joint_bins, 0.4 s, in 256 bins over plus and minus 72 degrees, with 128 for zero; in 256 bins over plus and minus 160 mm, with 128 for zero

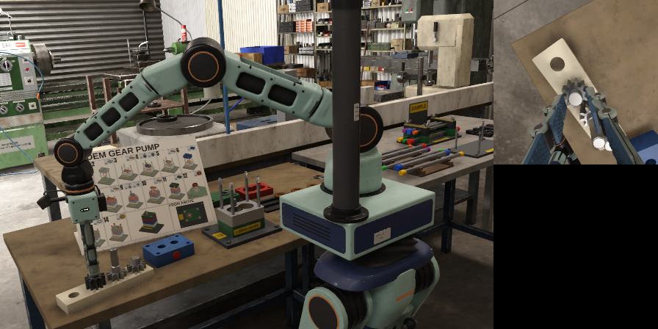R joints -64 58 -10 68 10 55 153, 361 530 85, 0 -1 -100, 98 -18 0, 33. Torso joints 425. Base. Camera -723 800 608, 80 -54 -27, -57 -82 -5

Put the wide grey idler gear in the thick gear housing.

128 129 128 128 128 127 128 61 128 128 128 128
